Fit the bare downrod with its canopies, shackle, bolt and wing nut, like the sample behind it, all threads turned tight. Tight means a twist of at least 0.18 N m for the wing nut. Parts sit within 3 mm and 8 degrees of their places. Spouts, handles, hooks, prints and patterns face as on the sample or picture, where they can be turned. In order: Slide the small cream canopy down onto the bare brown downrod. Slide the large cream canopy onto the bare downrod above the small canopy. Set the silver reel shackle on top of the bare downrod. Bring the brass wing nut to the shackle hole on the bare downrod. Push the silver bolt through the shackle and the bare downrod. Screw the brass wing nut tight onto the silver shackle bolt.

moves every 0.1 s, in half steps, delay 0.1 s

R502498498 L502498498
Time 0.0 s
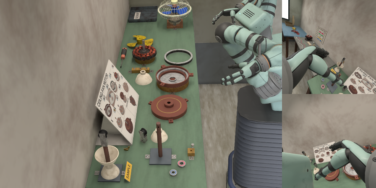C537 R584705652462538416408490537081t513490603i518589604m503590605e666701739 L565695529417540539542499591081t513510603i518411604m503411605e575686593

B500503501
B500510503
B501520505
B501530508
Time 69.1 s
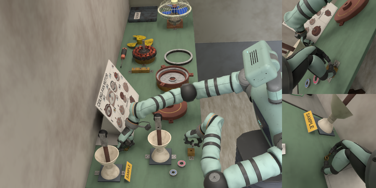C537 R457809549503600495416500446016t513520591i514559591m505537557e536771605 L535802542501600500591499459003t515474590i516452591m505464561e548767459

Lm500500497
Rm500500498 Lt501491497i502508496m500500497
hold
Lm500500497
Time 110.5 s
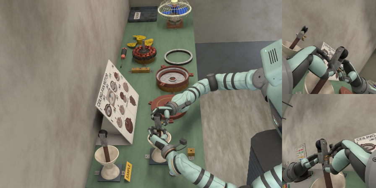C537 R498762539482520404416446504008t512524591i515554592m505537563e571780636 L497762533508500600597524492003t517472590i515452592m505463553e580798466

R498496502501502494500
R498498502498504486500t516513494 Lt501487494i503514492
R498498502497506476500i497499500
R498496502496508468500t516514494
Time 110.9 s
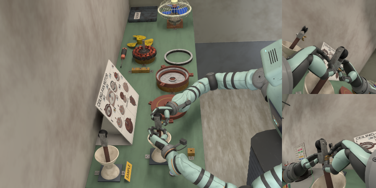C537 R498762539482520404412452506008t513524591i515554592m505537563e570777637 L497762533508500600597524492003t517472590i515452592m505463553e580798466

R500496500493508465500t516514494i498498500e485450510
R500496500496506474500
Ri498497499
R500498498i498496499
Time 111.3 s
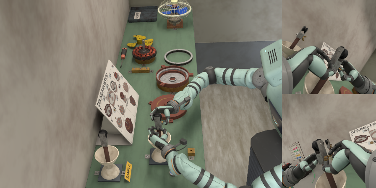C537 R497762539481521404407466511010t513523592i514555592m505537563e569770639 L497762533508500600597524492003t517472590i515452592m505463553e579798466

R502498498499500496500
Ri498495500
R500498498499502494500
R500498498498504484500
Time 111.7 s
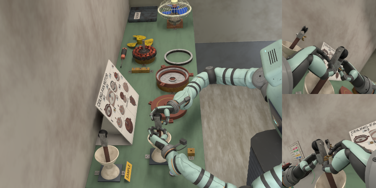C537 R497762540481521404406466511010t513523592i514554592m505537563e569770639 L497762533508500600597524492003t517472590i515452592m505463553e579798466

R501498496494504475500i499494499
R501498496494506469500
R499496496495506464500
R499496496496506474500 Lt500488494
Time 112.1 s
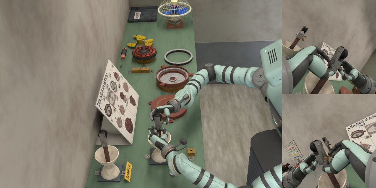C537 R497762539482520404402485515010t512523592i515554592m505537563e568764640 L497762533508500600597524492003t517472590i515452592m505463553e579798466

Ri499494498
R501498496
hold
R502498498499500494500
R502498498499500490500i500494498
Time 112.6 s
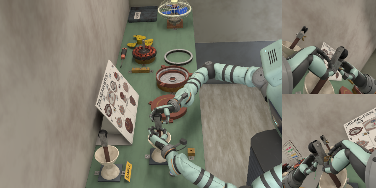C537 R497762539481520404402488516010t512523592i515553592m505537563e568763640 L496762533508500600597524492003t517472590i515452592m505463553e579798466

R502498498498502486500
R502498498497506476500i500493498e491486493
R502498498495508466500i499493497e489484491
R502498498496506474500
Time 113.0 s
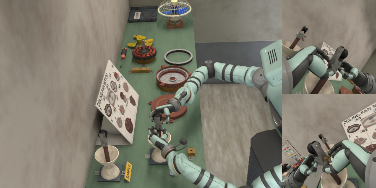C537 R497762539481520404402502519009t510523592i515553592m505537563e567761639 L497762533508500600597524492003t517472590i515452592m505463553e579798466

hold
Rt519515493
hold
R504500497499500492500i500493497
R502500498498502482500
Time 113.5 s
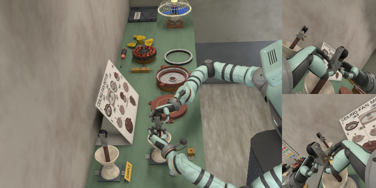C537 R497762539482520404402505520009t509523592i515553592m505537563e567761639 L496762533508500600597524492003t517472590i515452592m505463553e579798466

R502500498496506472500
R504498497497506478500 Lt499488494i503514491
Ri499492497
hold
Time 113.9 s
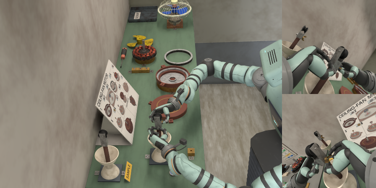C537 R497762539481520404403514522009t507523592i515553592m505537563e566758639 L496762533508500600597524492003t517472590i515452592m505463553e579798466

R504500499
R504496501500500500500
hold
hold
hold
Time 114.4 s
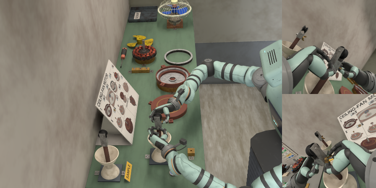C537 R497762539481520404403512521009t507523592i515553592m505537563e566759639 L496762533508500600597524492003t517472590i515452592m505463553e579798466

R504498499504496514500t521512494i499495497 L505494503
R504500497510492539500t521510494i498497497 L504494501t498490495i503513492
R504500497511490551500i498498497 Lt497491496i502512493
R502498500511488553500 Lt497492497i502511494
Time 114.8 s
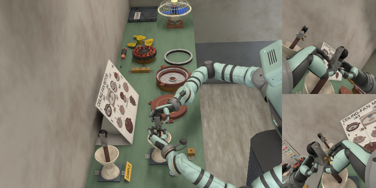C537 R497762539481520404402490517009t512524591i515553591m505537563e568767639 L496762533508500600597524492003t517472590i515452592m505463553e579798466

R502496500509490547500t515509494i498498498 Lt498493497i502510494
R504496501507492537500i498499499 Lt498493497i499509495
R505496503506494531500t510508495i497500500
R505494505504494532500t510507495i497500500 Li497508495
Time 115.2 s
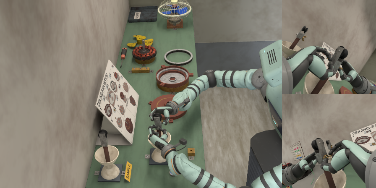C537 R497763539482521404411456507008t520525590i515554590m505537563e570778637 L496762533508500600597524492003t514473590i519452592m505463553e579798466

R504492512505492534500t508505496i497500500 Lt501494497
R505492520507492533500t505504497i496501500
R506492525507492533500t502504497i498502501
R506494525504492532500t500503498i499502501 Lt501493497i500507496
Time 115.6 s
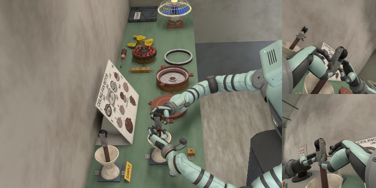C537 R497763542482521404425434500007t526526589i514555591m505537563e573785635 L497762533508500600597524492004t514474590i517453591m505463553e579798466

R502498516502496518500t495498501
Rt492494503
R502498500500500500500t492494503
Rt492496502
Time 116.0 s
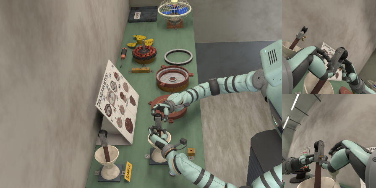C537 R497763545482521404433426497009t521525589i514557592m505537563e574787634 L497762533508500600597524492003t514474590i516453591m505463553e579798466

hold
hold
L502496500
hold
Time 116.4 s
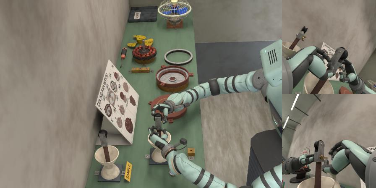C537 R498763545482521404433426497012t514522591i514557592m505537563e574787634 L497762533508500600597524492003t514474590i516453591m505463553e579798466

hold
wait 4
Lt502493497i500506497
Lt502495498i500504498
R505492505 Lt500499499i500501499
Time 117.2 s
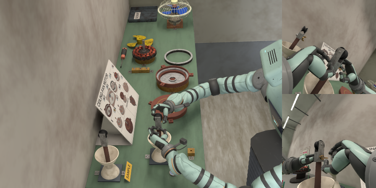C537 R497763545482521404433426497012t514522591i514557592m505537563e574787634 L497762533508500600597524492004t514474590i515453591m505463553e579798466

R508488515 Lt500501500i501499500
R512484527 Lt500502500
R515482536 Lt500503500i500498500
R518480540 Lt500503500i500497500
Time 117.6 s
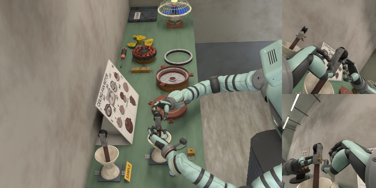C537 R499760550482521404433426497012t514522591i514557592m505537563e576784639 L497762533508500600597524492006t514476590i516451591m505463553e579798466

R518478542 L504496497t499506500i499491500m500500502
R518478540 L503498494i498489500m500500505
R517480536 L502498486t500502500i498492500m500502506
R514484526 L504494469i499497500m500501506
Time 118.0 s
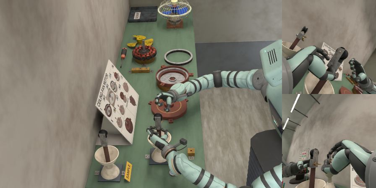C537 R503756559482521404433426497012t514522591i514557592m505537563e581781646 L497762532508500600597524492016t513481590i514441591m505463557e579798465

R508488515 L506488455m500500505
R505492505 L510480440i500501500
L512474430
L514472427
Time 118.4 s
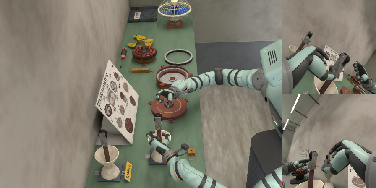C537 R504755562482521404433426497012t514522591i514557592m505537563e583780648 L498759519508500600597524492016t514480590i514441591m505463562e581798457

L515472433
L513478450
L510486468
L504492485
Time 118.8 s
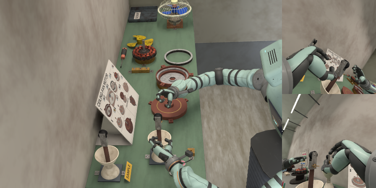C537 R504755562482521404433426497012t514522591i514557592m505537563e583780648 L500755508508500600597524492015t514480590i514441591m505463562e582796450

hold
hold
hold
hold
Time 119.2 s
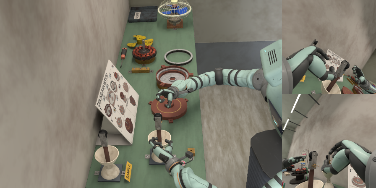C537 R504755562482521404433426497012t514522591i514557592m505537563e583780648 L500754508508500600597524492015t514480590i514441591m505463562e582796450

hold
hold
hold
hold
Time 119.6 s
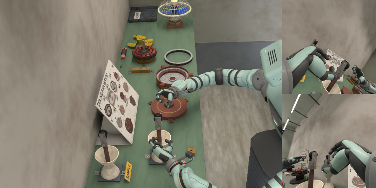C537 R504755562482521404433426497012t514522591i514557592m505537563e583780648 L500754508508500600597524492015t514480590i514441591m505463562e582796450

done
